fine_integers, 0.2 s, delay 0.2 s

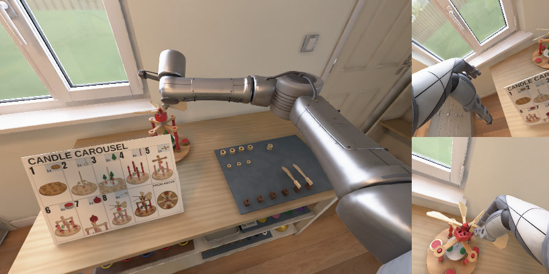R 755 55 1048, 9 23 -97, 99 -13 6, 0, tips 17 40 134, 17 59 136, 7 49 68, -11 47 60. L 455 482 1227, 0 -1 -100, -97 -26 0, 104, tips 9 10 133, 25 -112 135, 6 -113 135, -11 -113 131. Base. Camera 138 -11 1387, 74 -12 -66, -16 -99 0
75533,5510,104808,-22574,-19875,-3403,0,1679,4000,13429,1743,5899,13584,709,4859,6767,-1069,4680,6042,45496,48170,122653,24900,-19080,85,10370,876,999,13307,2488,-11245,13485,649,-11258,13531,-1132,-11318,13131,0,0,0

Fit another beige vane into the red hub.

75705,5655,104617,-22639,-19714,-3072,0,1580,5310,12942,1947,4644,13119,705,4801,6793,-1067,4608,6077,45507,48164,122653,24898,-19077,84,10370,876,999,13307,2488,-11245,13485,649,-11258,13531,-1132,-11318,13131,-3,-2,1
